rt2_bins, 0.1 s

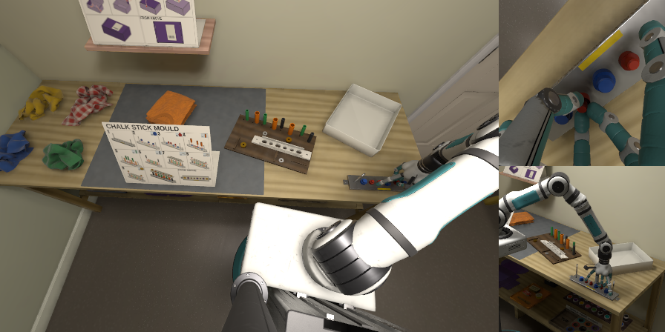R 469 -391 46, 0 0 -100, 100 3 0, 9, tips 0 -10 146, 92 -30 144, 8 11 146, -8 11 146, -89 -29 145. Base. Head 12 64. Camera 3 197 895, 43 9 -90, 21 -98 0

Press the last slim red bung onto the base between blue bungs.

0 128 128 126 128 128 133 255 128 128 128 128 128 128 128 128 128 128 128 128 128 128 128 128 128 128 128 128
